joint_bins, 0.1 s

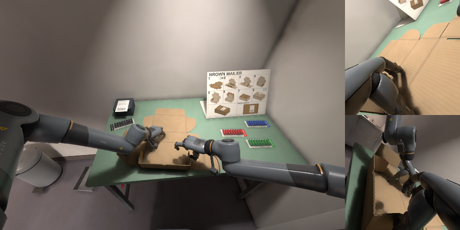R joints 35 70 -79 119 -2 -8 58, 459 -63 75, 19 29 -94, 50 79 35, 36, tips 17 10 113, 27 82 114, 6 44 75, -13 40 67. L joints 77 51 -118 99 8 -27 102, 564 80 16, 4 -1 -100, -88 47 -4, 96, tips 17 14 122, 29 -106 124, 6 -107 125, -18 -107 121. Torso joints 715. Base. Head -1 45. Camera 127 -1 653, 71 -1 -70, -1 -100 0

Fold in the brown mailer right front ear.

144 123 113 124 133 132 125 94 128 128 128 128 128 128 128 128 128 128 128 128 128 128 128 128 128 128 128 255 128 128 128 128 128 128 128 128 128 128 128 128 128 128 128 128 128 128
